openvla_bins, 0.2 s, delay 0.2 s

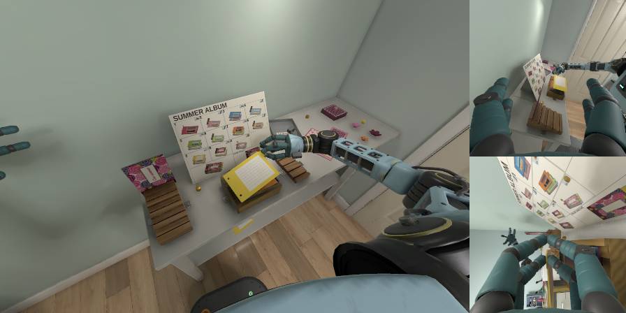R 109 -29 625, -99 10 11, 15 57 81, 0, tips 19 -7 130, 19 6 130, -19 6 131, -19 -9 131. L -428 -11 311, 83 -30 46, 55 43 -72, 112, tips 19 66 131, 19 -66 131, -19 -66 131, -19 66 131. Base. Head -20 49. Camera 591, 0 -66 -75

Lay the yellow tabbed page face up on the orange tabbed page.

128 128 128 128 128 128 0 128 128 128 128 128 128 128 128 128 128 128 128 128 128 128 128 128 128 255 128 128 128 128 128 128 128 128 128 128 128 128 128 128 128 128 128
